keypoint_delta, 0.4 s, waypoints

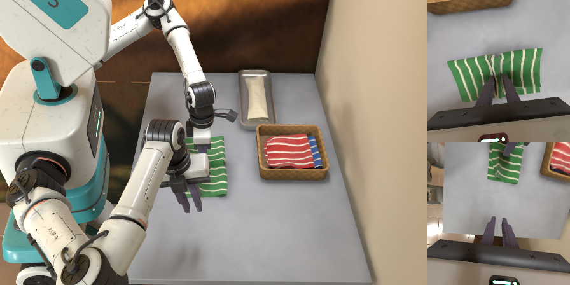R -50 797 625, 17 98 10, 99 -17 0, 19. L -32 919 887, 0 100 0, 3 0 -100, 26. Base. Camera 938, 0 68 73, 100 0 0

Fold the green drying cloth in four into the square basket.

R500500500 L500501505 B500500500
